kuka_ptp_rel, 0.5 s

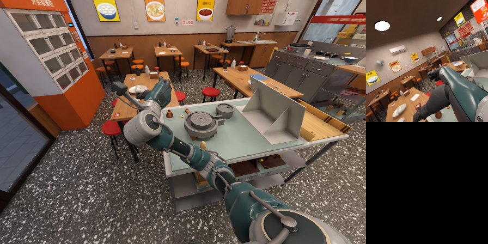R joints 46 16 -37 126 -38 -99 103, 585 -114 1187, 96 10 -24, 18 -91 36, 96, tips 15 -12 123, 21 106 124, 4 100 125, -13 104 122, -28 104 103. Torso joints 665. Base. Head -25 40. Camera 130 -38 1395, 69 -32 -65, -43 -90 0

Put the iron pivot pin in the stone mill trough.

PTP_REL {A1 -0.07, A2 0.03, A3 0.05, A4 -0.01, A5 0.01, A6 0.09, A7 0.03}
GRIP(71.6)
SET_index({index_x -3.5, index_y 0.0, index_z 0.0})
SET_middle({middle_x 1.8, middle_y -44.4, middle_z -45.4})
SET_ring({ring_x 2.8, ring_y -56.6, ring_z -52.4})
SET_little({little_x 6.5, little_y -64.4, little_z -41.3})
